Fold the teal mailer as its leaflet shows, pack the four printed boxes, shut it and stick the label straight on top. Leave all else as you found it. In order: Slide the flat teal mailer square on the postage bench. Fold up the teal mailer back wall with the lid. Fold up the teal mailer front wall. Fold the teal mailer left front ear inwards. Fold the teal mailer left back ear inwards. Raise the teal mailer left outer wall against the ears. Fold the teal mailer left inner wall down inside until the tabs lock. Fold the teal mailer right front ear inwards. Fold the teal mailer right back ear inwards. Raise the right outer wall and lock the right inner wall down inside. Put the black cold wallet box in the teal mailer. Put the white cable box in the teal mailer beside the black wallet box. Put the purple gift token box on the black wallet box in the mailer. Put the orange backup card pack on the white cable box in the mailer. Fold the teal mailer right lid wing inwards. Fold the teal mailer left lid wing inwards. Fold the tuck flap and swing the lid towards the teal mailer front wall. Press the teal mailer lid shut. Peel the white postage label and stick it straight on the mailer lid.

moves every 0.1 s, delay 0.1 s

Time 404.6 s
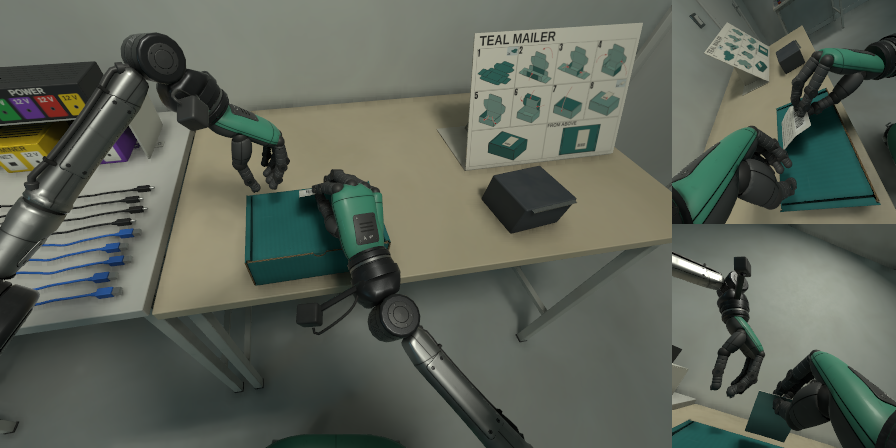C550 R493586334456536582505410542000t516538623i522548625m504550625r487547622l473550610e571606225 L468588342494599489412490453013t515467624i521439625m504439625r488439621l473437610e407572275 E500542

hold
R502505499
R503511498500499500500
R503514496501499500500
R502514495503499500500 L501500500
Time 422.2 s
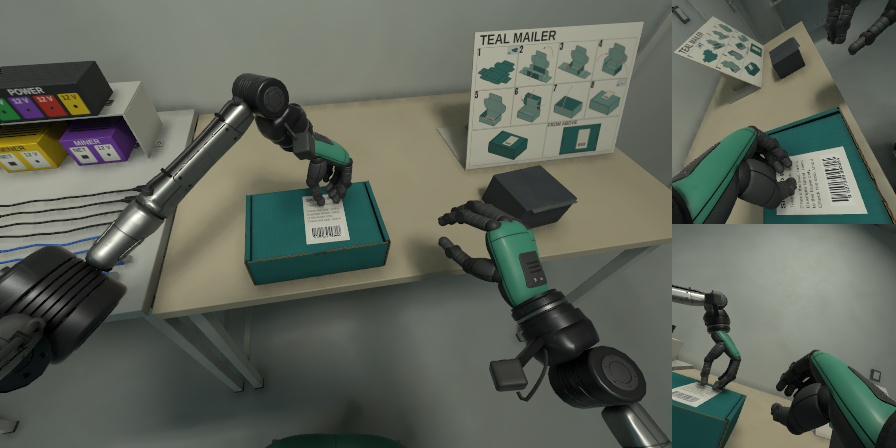C550 R540589316457552573501419559017t515531624i520562625m504563625r487563622l472565610e593585190 L495603347494599489412489454013t515467624i521439625m504440625r488439621l473437610e425576281 E500542

L499509499
L498506499m500498501
L498499499
L495492498m500497502
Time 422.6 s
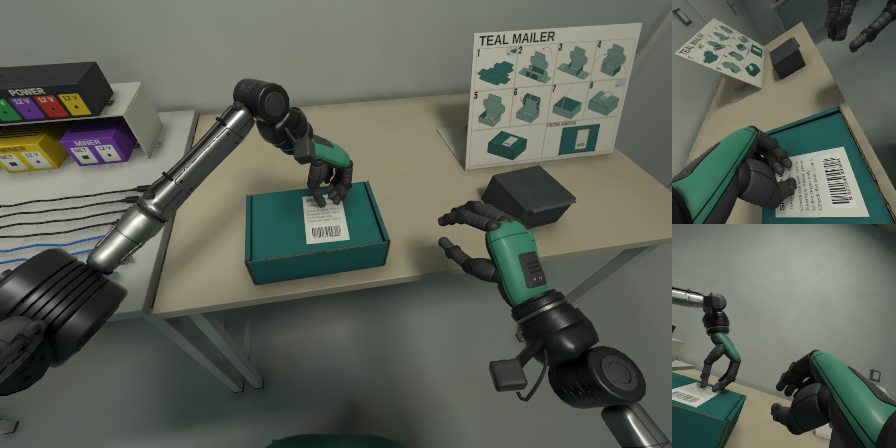C550 R540589316457552573501419558017t515531624i520562625m504563625r487563622l472565610e593586190 L495603347494599489412489454013t515467624i521439625m504440624r488439621l473437610e425576281 E500542

L478491495
L462494493
L470502494m500501499
L488507497
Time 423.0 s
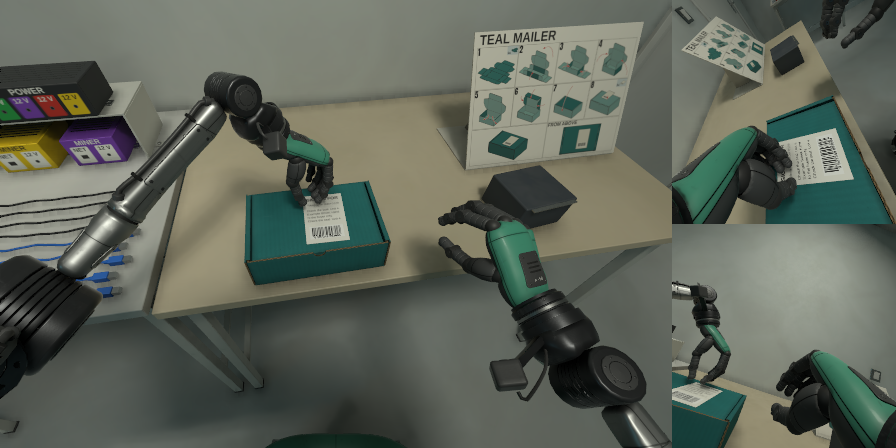C550 R540589316457552573501419558017t515531624i520562625m504563625r487563622l472565610e593586190 L485601345494599489412489454013t515467624i521439625m504439626r488439621l473437610e417577278 E500542

L499510500
L501511501
L501508500m500499501
L499506499m500497502
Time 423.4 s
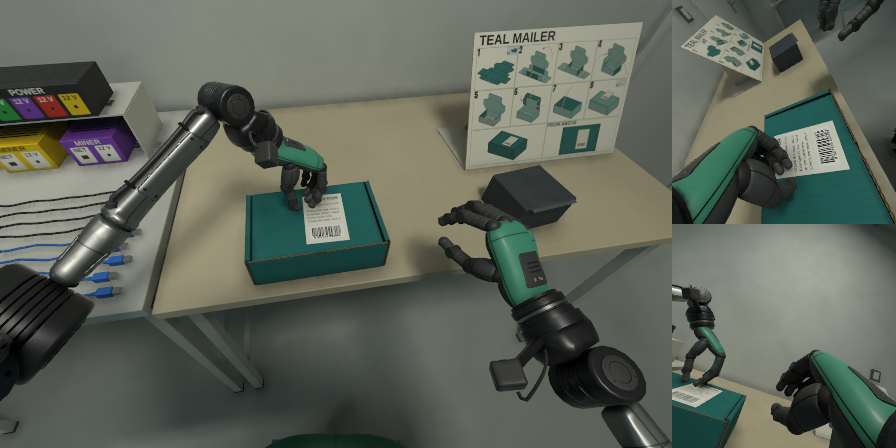C550 R540589316457552573501419558017t515531624i520562625m504563625r487563622l472565610e593586190 L484604345494599490412490454011t515467624i521441624m504442624r488439621l473437610e417577277 E500542

L499499499m500496502
L500492497i501498501
L504490483m500496502
L507493470m500499500
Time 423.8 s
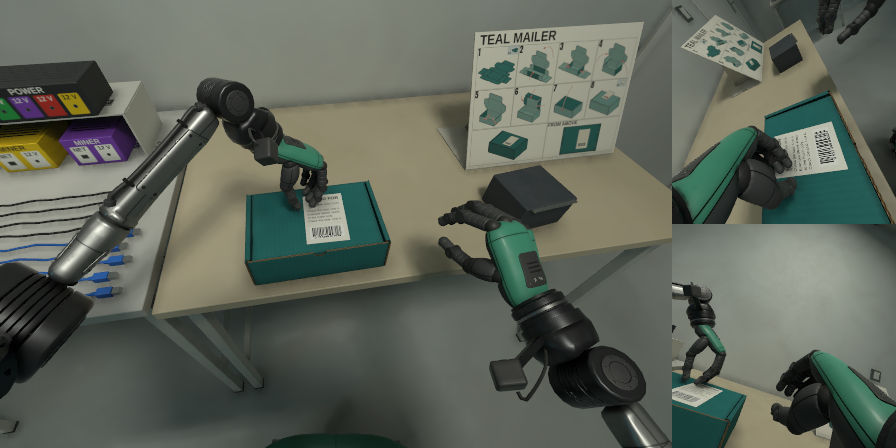C550 R540589316457552573501419559017t515531624i520562625m504563625r487563622l472565610e593585189 L485601342494599489412489454014t515467624i521439625m504438626r488439621l473437610e416577276 E500542

L505502476m500501500
L502508491
L501511499
L500511501
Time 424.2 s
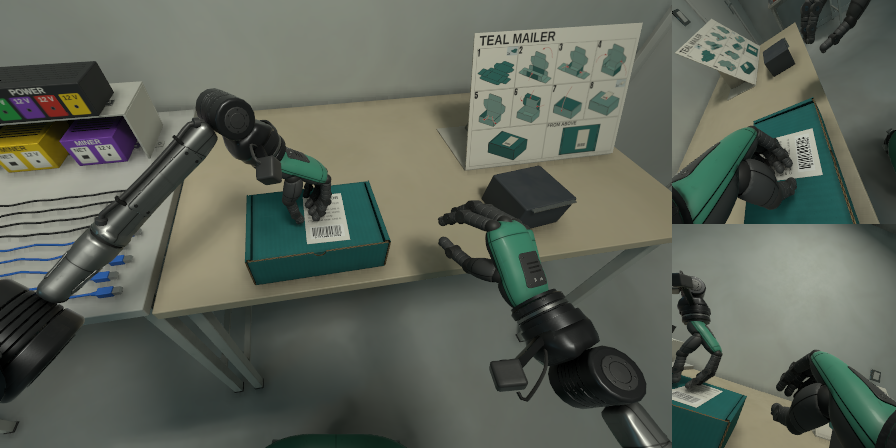C550 R540589316457552573501419558017t515531624i520562625m504563625r487563622l472565610e593586190 L486603336494599489412489454013t515467624i522439625m504440625r488439621l473437610e414580273 E500542

L499508500
Li499499500
Lm500497501
Li499499501m500497502
Lm500496502
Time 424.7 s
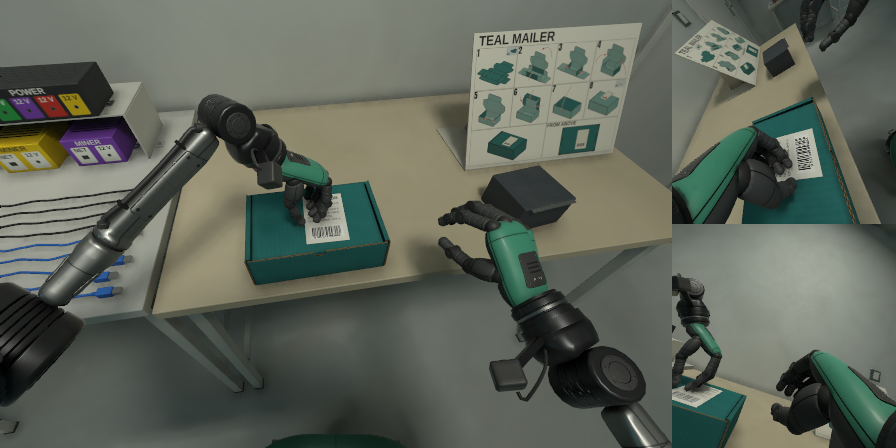C550 R540589316457552573501419558017t515531624i520562625m504563625r487563622l472565610e593586190 L487604336495599490412490454011t515467624i521440625m504442624r488439621l473437610e414580273 E500542

hold
L498505500t500503500i500495501m500492502r500497500l500497500
L498499500t500507500i500489500m500486502r500493500l500493500
L498492498i500488500m500485502
L497490483m499487502
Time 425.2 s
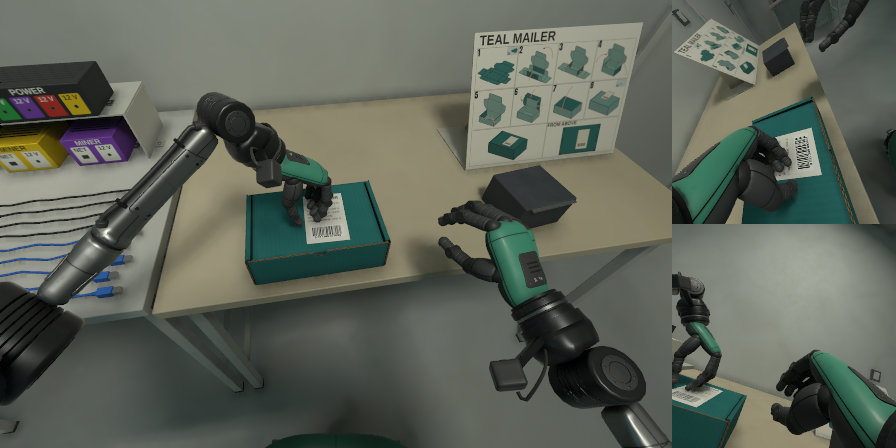C550 R540589316457552573501419559017t515531624i520562625m504563625r487563622l472565610e593585189 L486602335494599489412489454027t515473624i521431625m504430626r488433621l473431610e414580273 E500542

L496494468i501500500m500499500
L496502474m500505499
L498506490i500503500m500506499
L500506500
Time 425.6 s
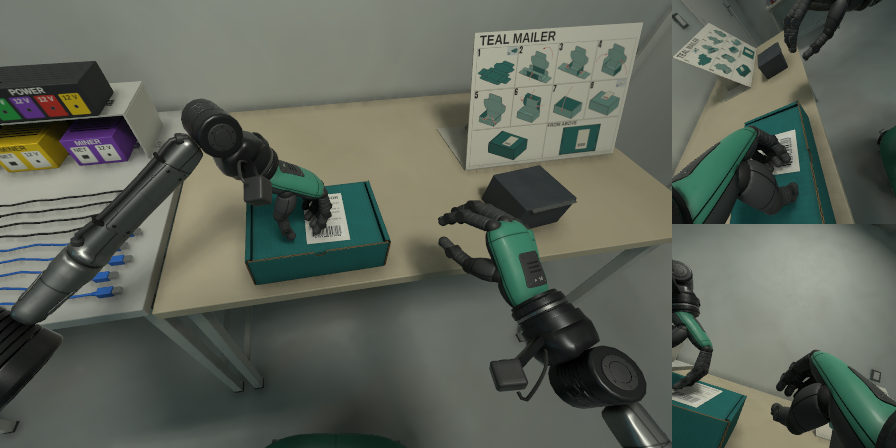C550 R540589316457552573501419558017t515531624i520562625m504563625r487563622l472565610e593586190 L485602327494599489412489454028t515474624i521431625m504431626r488432621l473430610e409582269 E500542

L500504501
L500505500
L500508500
L499508500
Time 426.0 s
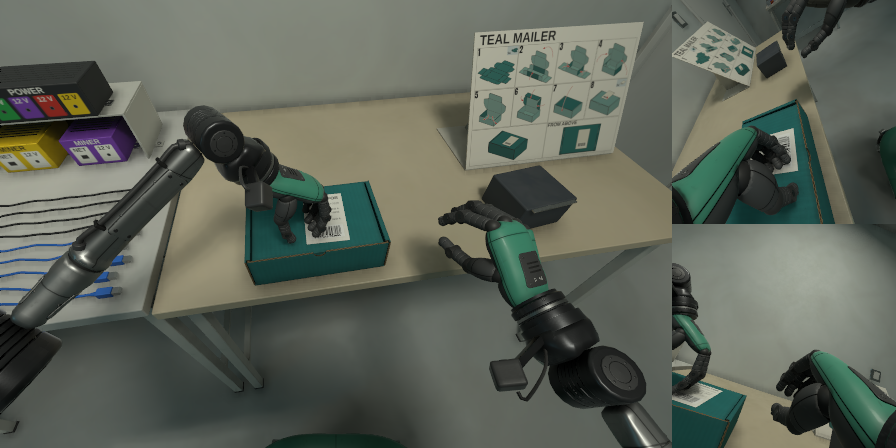C550 R540589316457552573501419558017t515531624i520562625m504563625r487563622l472565610e593586190 L485604327494599489412490454027t515474624i521432625m504433624r488432621l473430610e409582268 E500542

hold
hold
Rt500497500i501503500m500503500r500503500l500503500 L492486498t500504500i500495500m500494501r500496500l500496500
Rt500492500i501509500m500509500r500509500l500508500 L482468496t500509500i500488500m501486502r500491500l500491500
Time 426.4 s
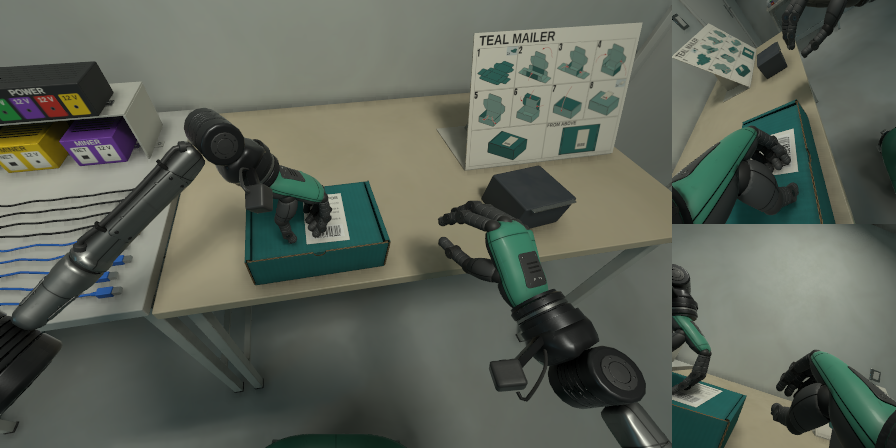C550 R540589316457552573501419559018t515530624i521563625m504563625r487563622l472566610e593586190 L484602326494599489412490454029t515475624i521431625m504431625r488431621l473429610e408581268 E500542

Rt500487500i500514500m500514500r501511500l500512500 L467466493t500509500i500490500m500489501r500491500l500491500
Rt500488500i500512500r500511500l500511499 L454478489i500495500m500495500
Rr500508500 L447486488
L445487488
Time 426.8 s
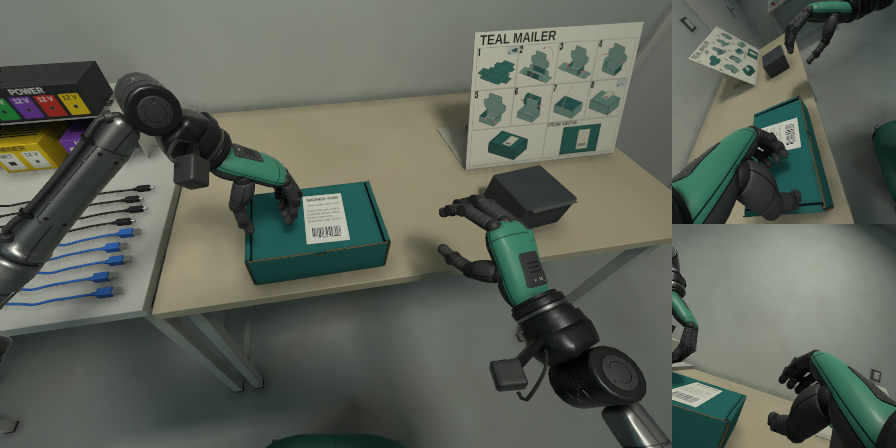C550 R540589316457552573501419558045t515517624i521577625m504577625r487577622l472579609e593586190 L466591323494599489412490453047t515484624i521422625m504422626r488422621l473420610e397576262 E500542

Rl500501500 L445488489
L446488489
L446487489
L449488489
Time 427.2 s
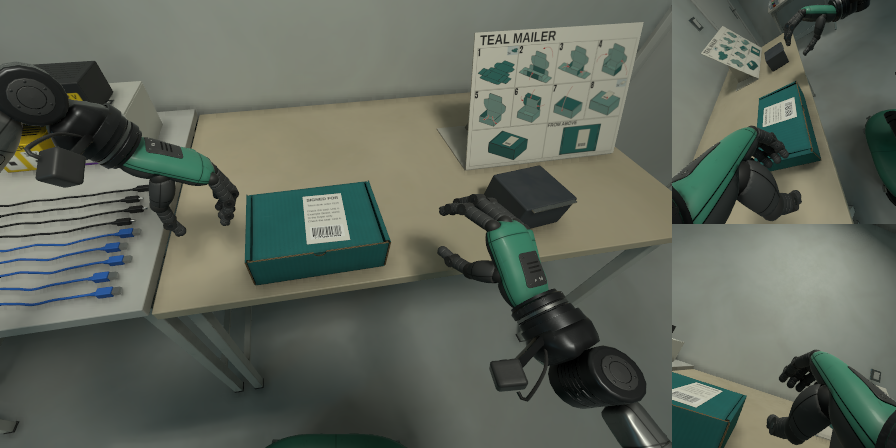C550 R540589316456552573501419558047t515516624i521578625m504577625r487579622l472580609e593586190 L443586318494599489412490453047t515484624i521422625m504422625r488422621l473420610e384569249 E500542

L468492493
L489497498
L499500501
hold
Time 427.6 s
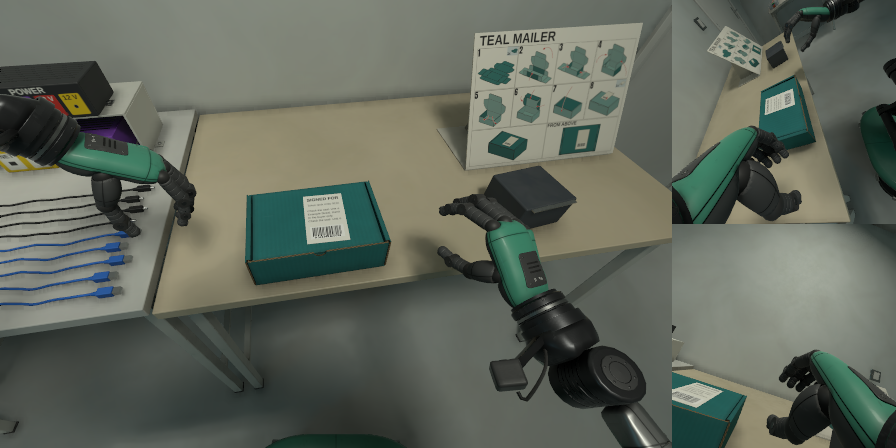C550 R540589316457552573501419558047t515516624i521578625m504577625r487579622l472580609e593586190 L435584316494599489412490453047t515484624i521422625m504422625r488422621l473420610e381566245 E500542

hold
L500500499
R500499499
R500499499
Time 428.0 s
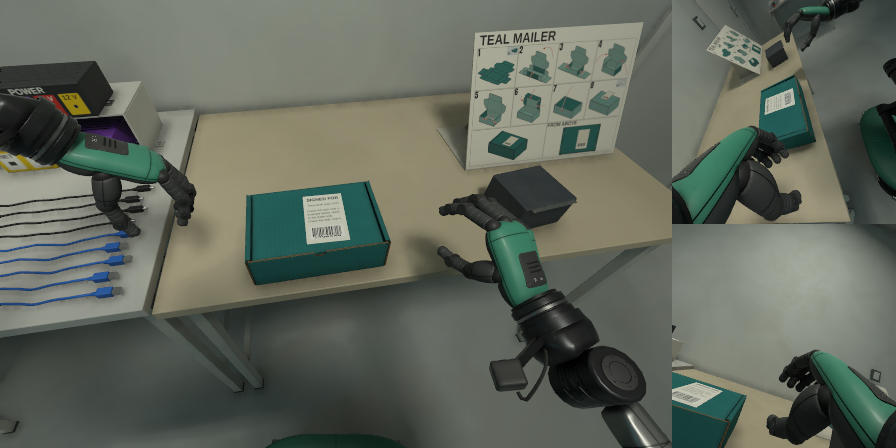C550 R540589316457552573501419558047t515516624i521578625m504577625r487579622l472580609e593585190 L435584316494599488412489453047t515484624i521422625m504422625r488422621l473420610e381566245 E500542

hold
hold
hold
hold
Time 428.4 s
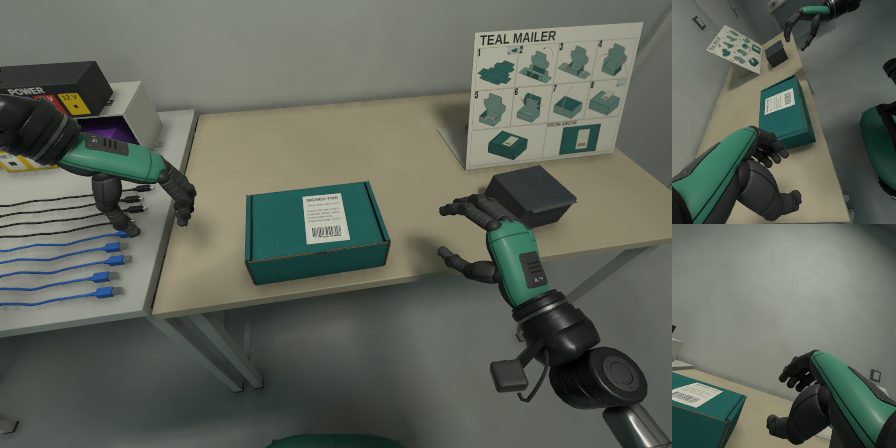C550 R540589316457552573501419558047t515516624i521578625m504577625r487579622l472580609e593585189 L435584316494599488412489453047t515484624i521422625m504422625r488422621l473420610e381566245 E500542

hold
hold
hold
hold
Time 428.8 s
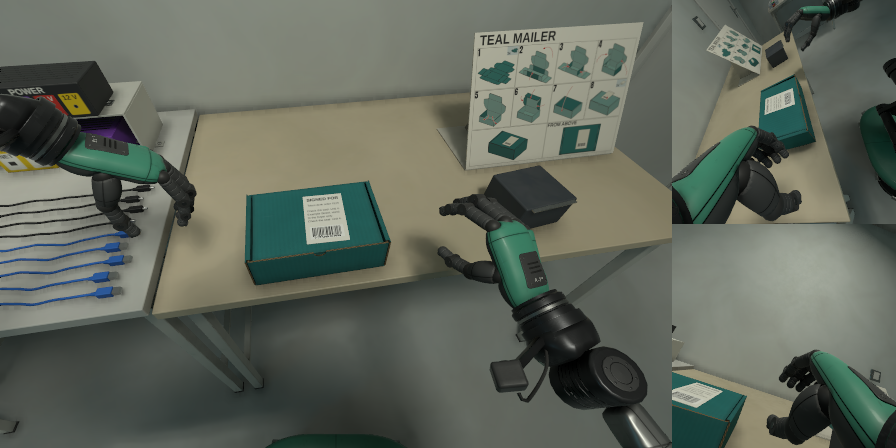C550 R540589316457552573501419558047t515516624i521578625m504577625r487579622l472580609e593585189 L435584316494599488412489453047t515484624i521422625m504422625r488422621l473420610e381566245 E500542

done
